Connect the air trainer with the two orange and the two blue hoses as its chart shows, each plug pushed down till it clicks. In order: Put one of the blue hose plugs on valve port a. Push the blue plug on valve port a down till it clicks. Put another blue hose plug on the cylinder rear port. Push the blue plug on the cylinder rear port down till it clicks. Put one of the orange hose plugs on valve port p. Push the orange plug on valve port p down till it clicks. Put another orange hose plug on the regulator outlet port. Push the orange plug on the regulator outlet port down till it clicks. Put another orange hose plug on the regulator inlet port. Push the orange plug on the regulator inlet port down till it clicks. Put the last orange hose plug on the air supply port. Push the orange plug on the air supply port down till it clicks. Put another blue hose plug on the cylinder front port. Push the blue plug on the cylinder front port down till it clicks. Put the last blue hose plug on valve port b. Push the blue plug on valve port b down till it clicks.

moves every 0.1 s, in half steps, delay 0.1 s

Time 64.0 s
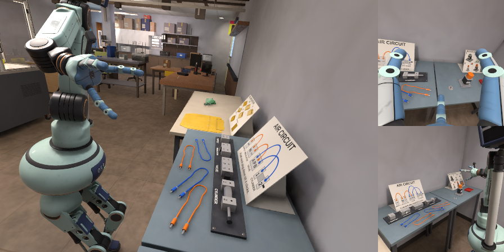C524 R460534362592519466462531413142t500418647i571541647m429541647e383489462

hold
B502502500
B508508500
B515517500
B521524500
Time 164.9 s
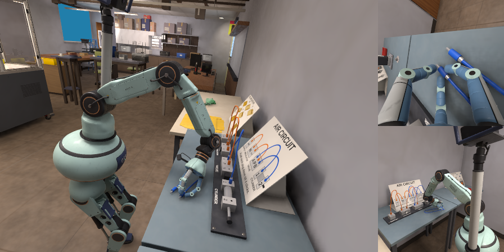C524 R509645390458565437536576554019t500481646i516507645m486507645e484534439

Rm497503502
Ri501504502m496504502
Rt500505500i497502502m502501502
R500502500500498500500i497501501m503500501
R500500500500496500500t500505500i496500501
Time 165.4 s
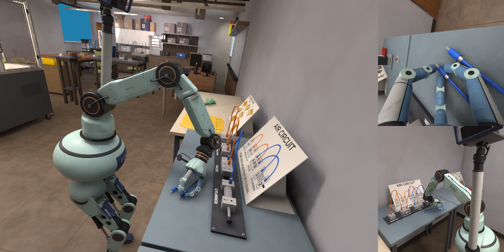C524 R509645390458565437535576555015t500484647i515506646m486506646e485534439

R499502502t500501500i498502500m501501500
R499504502t500503498i494499497m505498497
Rt500506497i491497495m510496495
Rt500507496i490497494m511496494
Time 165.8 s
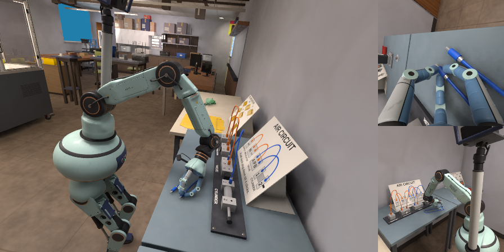C524 R509646390459565436535576555011t500487646i513505646m487505646e485534439

R500502500
Rt500503499
R502500501t500502499i490498496
R502496501
R501490503
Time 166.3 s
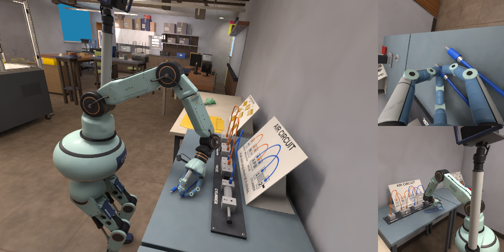C524 R509646390459565436535576555008t500490644i513504645m488504645e485535439

R502484505
R503478506m511498495
R503474506
R504476505
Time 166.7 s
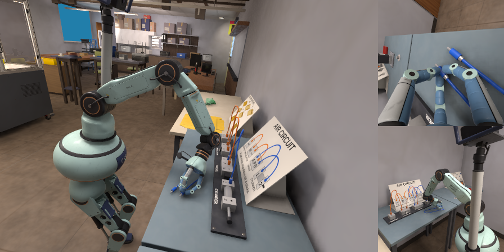C524 R510642391459565436535576555008t500490644i513504645m488504645e483531440

R503484504
hold
R500500500i489498495
hold
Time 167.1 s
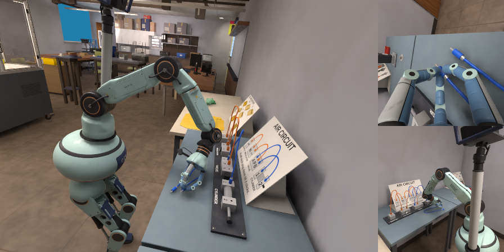C524 R510639392459565436535576555008t500490644i513504645m488504645e482530441

R500500500499500497500
R500496500497500485500
R501492498495500470500
R501488498499500463500
